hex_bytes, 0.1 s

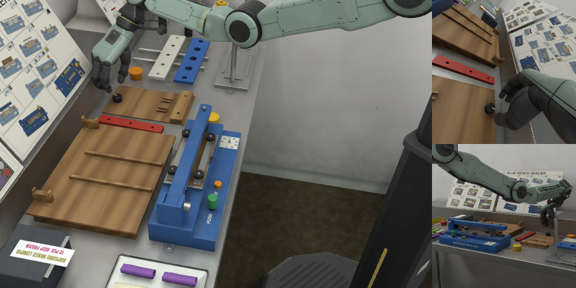R -271 788 1197, -9 99 6, -62 -1 -78, 38, tips 19 28 149, 31 84 150, 8 85 150, -13 48 79. Base. Camera 855, 3 65 76, 100 -4 0

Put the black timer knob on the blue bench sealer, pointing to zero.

81B80183E800800800AB4800800800800800800800800800800800800800800800
